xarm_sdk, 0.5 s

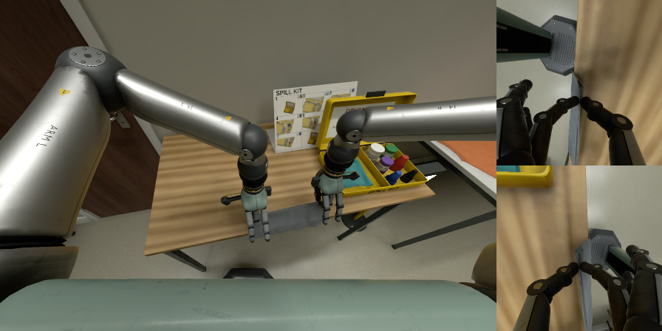R 402 -262 86, -16 -3 -99, -97 -20 16, 0, tips 0 -9 144, 23 78 145, 0 8 146, -23 78 145. L 345 -20 90, -17 -3 -98, 96 20 -17, 0, tips 0 11 145, 23 -78 145, 0 -7 147, -23 -86 142. Base. Head 0 52. Camera 131 -1 642, 61 0 -79, 0 -100 0
right.set_servo_cartesian([401.8, -262.3, 86.2, 170.6, -0.1, -78.4])
right.set_gripper_position(0)
right.move_thumb(0.0, -9.3, 144.5)
right.move_index(23.0, 77.5, 144.8)
right.move_middle(0.0, 8.1, 146.2)
right.move_ring(-23.0, 77.7, 145.0)
left.set_servo_cartesian([345.3, -19.6, 90.5, -169.9, -0.2, 101.5])
left.set_gripper_position(1)
left.move_thumb(0.0, 10.7, 144.5)
left.move_index(23.0, -77.6, 144.7)
left.move_middle(0.0, -7.2, 147.0)
left.move_ring(-23.0, -86.1, 141.9)
base.move(0.0, 0.0, 0.0)
head.move(0.1, 51.9)

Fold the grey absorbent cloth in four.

right.set_servo_cartesian([473.9, -246.6, 54.7, 168.6, -0.1, -78.4])
right.move_thumb(0.0, 3.5, 138.6)
right.move_index(23.0, 77.6, 144.8)
right.move_middle(0.0, -10.3, 136.4)
right.move_ring(-23.0, 77.8, 144.9)
left.set_servo_cartesian([417.9, -4.5, 59.0, -168.1, -0.2, 101.5])
left.set_gripper_position(0)
left.move_thumb(0.0, -1.4, 138.5)
left.move_index(23.0, -77.6, 144.6)
left.move_middle(0.0, 13.9, 135.7)
left.move_ring(-23.0, -89.3, 139.7)
base.move(0.0, -0.1, 0.0)
